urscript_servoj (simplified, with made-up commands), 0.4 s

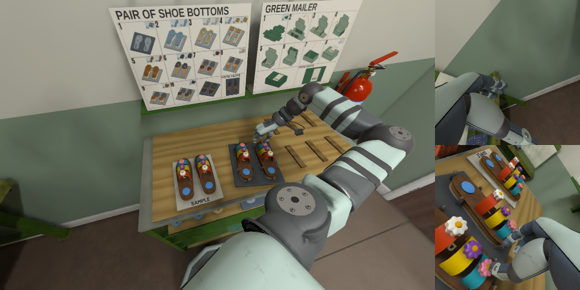R joints 67 107 117 98 71 -38 -142, 312 -486 969, 1 0 -100, 60 80 1, 18, tips 11 18 104, 13 61 105, 5 37 63, -8 34 56. L joints 157 -10 -54 118 -50 -13 -13, 447 358 1107, 0 0 -100, -100 0 0, 81, tips 13 10 103, 18 -89 104, 3 -89 105, -11 -90 102. Torso joints 724. Base. Head -41 49. Camera 109 -51 1455, 49 -43 -76, -66 -75 0
right: servoj([1.1731, 1.8656, 2.0364, 1.7099, 1.2405, -0.6690, -2.4800])
right: rq_move(199)
right: set_thumb([0.011, 0.018, 0.104])
right: set_index([0.013, 0.061, 0.105])
right: set_middle([0.005, 0.037, 0.063])
right: set_ring([-0.008, 0.034, 0.056])
left: servoj([2.7463, -0.1682, -0.9413, 2.0606, -0.8774, -0.2348, -0.2344])
left: rq_move(0)
left: set_thumb([0.013, 0.010, 0.103])
left: set_index([0.018, -0.089, 0.104])
left: set_middle([0.003, -0.089, 0.105])
left: set_ring([-0.011, -0.090, 0.102])
set_torso([0.724])
set_base([0.000, 0.000, 0.0000])
set_head([-0.7194, 0.8586])

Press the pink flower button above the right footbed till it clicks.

right: servoj([1.1727, 1.8689, 1.9768, 1.7092, 1.1907, -0.6678, -2.4864])
right: rq_move(198)
right: set_thumb([0.013, 0.018, 0.105])
left: servoj([2.7438, -0.1743, -0.9354, 2.0558, -0.8752, -0.2359, -0.2247])
set_base([0.000, 0.000, 0.0001])
